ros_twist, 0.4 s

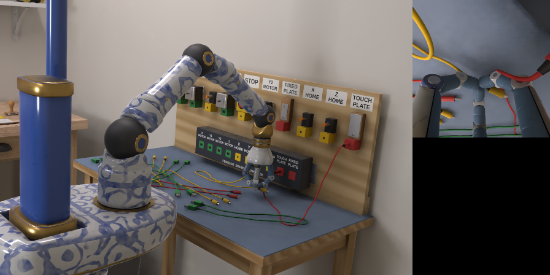R 601 15 26, 0 -1 -100, 9 -100 1, 1, tips 0 -12 130, 7 0 134, -7 0 134. Base. Camera -678 -1105 582, 66 72 -23, 75 -66 7

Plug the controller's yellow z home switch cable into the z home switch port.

twist: {linear: {x: 0.000, y: 0.001, z: 0.071}, angular: {x: 0.00, y: 0.00, z: 0.00}}
gripper: {position: 0.000}
thumb: {thumb_x: 0.000, thumb_y: 0.008, thumb_z: -0.002}
index: {index_x: -0.010, index_y: -0.004, index_z: -0.007}
middle: {middle_x: 0.009, middle_y: -0.005, middle_z: -0.006}
cmd_vel: {linear: {x: 0.000, y: 0.000}, angular: {z: 0.000}}
